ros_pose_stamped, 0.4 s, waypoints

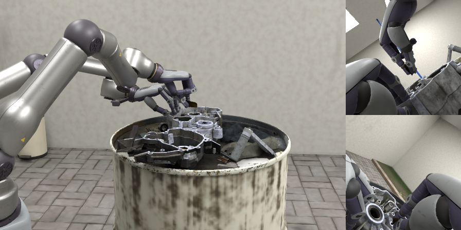R 711 -206 994, 34 -23 -91, 88 -26 39, 0, tips 17 44 138, 23 56 138, 6 37 97, -11 28 75. L 714 -127 942, 35 -63 -70, -32 62 -71, 4, tips 15 -43 136, 23 -61 138, 5 -66 138, -13 -70 133. Camera -396 -1260 1376, 68 69 -27, 71 -70 -1
right_pose: {position: {x: 0.7113, y: -0.2063, z: 0.9939}, orientation: {x: 0.791, y: 0.574, z: 0.070, w: 0.199}}
right_gripper: {position: 0.0000}
right_thumb: {thumb_x: 0.0172, thumb_y: 0.0443, thumb_z: 0.1377}
right_index: {index_x: 0.0228, index_y: 0.0558, index_z: 0.1383}
right_middle: {middle_x: 0.0055, middle_y: 0.0372, middle_z: 0.0968}
right_ring: {ring_x: -0.0109, ring_y: 0.0275, ring_z: 0.0755}
left_pose: {position: {x: 0.7144, y: -0.1269, z: 0.9423}, orientation: {x: -0.221, y: 0.895, z: -0.374, w: 0.101}}
left_gripper: {position: 0.0038}
left_thumb: {thumb_x: 0.0149, thumb_y: -0.0429, thumb_z: 0.1358}
left_index: {index_x: 0.0233, index_y: -0.0608, index_z: 0.1378}
left_middle: {middle_x: 0.0055, middle_y: -0.0656, middle_z: 0.1384}
left_ring: {ring_x: -0.0134, ring_y: -0.0695, ring_z: 0.1332}

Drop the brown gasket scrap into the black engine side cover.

right_pose: {position: {x: 0.6676, y: -0.2469, z: 1.0057}, orientation: {x: 0.839, y: 0.515, z: 0.059, w: 0.167}}
right_gripper: {position: 0.0001}
right_thumb: {thumb_x: 0.0205, thumb_y: 0.0803, thumb_z: 0.1201}
right_index: {index_x: 0.0198, index_y: 0.0231, index_z: 0.1193}
right_middle: {middle_x: 0.0055, middle_y: 0.0350, middle_z: 0.0911}
right_ring: {ring_x: -0.0109, ring_y: 0.0282, ring_z: 0.0709}
left_pose: {position: {x: 0.7149, y: -0.1276, z: 0.9402}, orientation: {x: -0.224, y: 0.892, z: -0.379, w: 0.098}}
left_gripper: {position: 0.0000}
left_thumb: {thumb_x: 0.0239, thumb_y: -0.0699, thumb_z: 0.1238}
left_index: {index_x: 0.0213, index_y: -0.0420, index_z: 0.1289}
left_middle: {middle_x: 0.0055, middle_y: -0.0526, middle_z: 0.1315}
left_ring: {ring_x: -0.0135, ring_y: -0.0655, ring_z: 0.1322}
